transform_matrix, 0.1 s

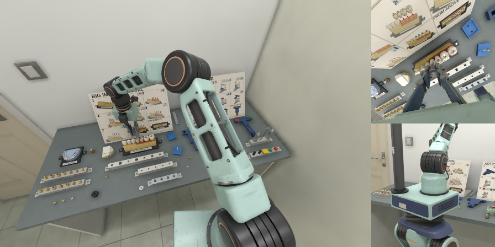R 490 391 133, -1 1 -100, -8 -100 0, 16. Base. Camera -1 132 741, 67 -2 -74, -3 -100 0
matrix: 0.997 -0.081 -0.007 0.490 -0.081 -0.997 0.005 0.391 -0.008 -0.005 -1.000 0.133; gripper: 0.016
base: 0.000 0.000 0.000

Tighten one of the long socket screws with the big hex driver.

matrix: 0.851 -0.525 -0.006 0.490 -0.525 -0.851 0.000 0.392 -0.005 0.004 -1.000 0.132; gripper: 0.000
